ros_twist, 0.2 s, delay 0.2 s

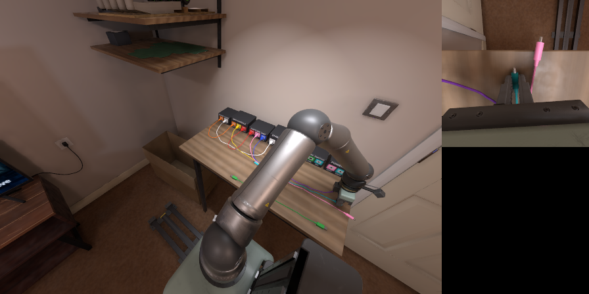R -262 -503 14, -18 -1 -98, -7 100 0, 11. Base. Camera -17 86 684, 44 -56 -70, -79 -61 0

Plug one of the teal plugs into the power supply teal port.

twist: {linear: {x: 0.013, y: -0.048, z: 0.103}, angular: {x: 0.00, y: 0.00, z: 0.43}}
gripper: {position: 0.000}
cmd_vel: {linear: {x: 0.000, y: 0.000}, angular: {z: 0.00}}
